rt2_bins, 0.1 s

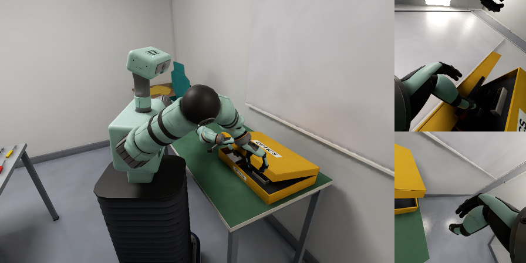R 473 -149 1064, 0 0 -100, 88 -48 0, 26, tips 13 20 104, 18 58 105, 4 59 105. L 472 117 964, 70 -27 -66, -61 25 -75, 65, tips 13 0 105, 18 -77 105, 4 -78 105. Base. Camera 290 -789 1556, -5 89 -46, 100 3 -4

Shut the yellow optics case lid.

0 128 128 128 128 128 128 170 128 128 128 128 128 128 128 128 128 128 127 127 128 127 127 98 128 128 128 128 128 128 128 128 128 128 128 128
